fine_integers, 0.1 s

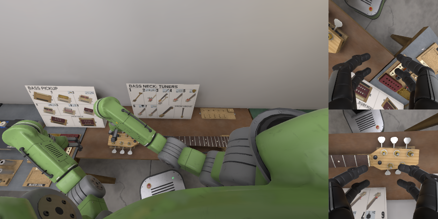R 399 119 162, 0 0 -100, 30 95 0, 60, tips 18 -38 138, 18 38 139, -18 38 139, -18 -38 139. L 386 412 139, 0 0 -100, -39 92 0, 55, tips 19 36 147, 18 -36 147, -18 -36 147, -18 35 147. Base. Head -16 57. Camera 100 -17 788, 52 -15 -84, -28 -96 0
39934,11929,16179,4773,31035,-11,5991,1837,-3792,13831,1842,3799,13865,-1842,3799,13873,-1842,-3841,13869,38575,41164,13895,6258,-30764,71,5533,1852,3570,14699,1842,-3563,14675,-1842,-3584,14681,-1842,3531,14689,0,0,0,-2794,9951

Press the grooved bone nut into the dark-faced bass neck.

40066,12336,16812,4775,31048,-40,5990,1839,-3712,13785,1842,3746,13819,-1842,3746,13827,-1842,-3763,13823,38575,41152,13897,6259,-30765,57,5515,1852,3570,14703,1842,-3524,14632,-1842,-3575,14687,-1842,3521,14695,2,-11,-2,-2792,9949
